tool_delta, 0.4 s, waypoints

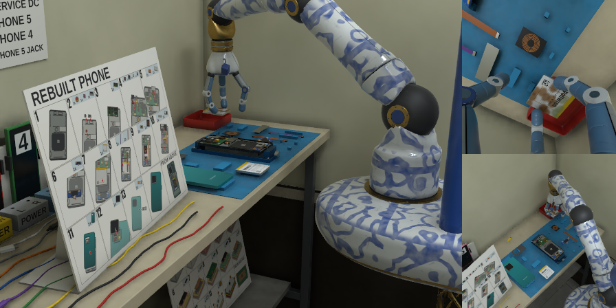R -19 408 1692, 3 100 -1, -91 3 41, 64, tips 0 -53 147, 31 14 149, -31 14 149. Base. Camera 477, 0 31 95, 100 0 0

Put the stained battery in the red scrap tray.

R464533514499499500485t500500500i486497496m514497497 B500500500
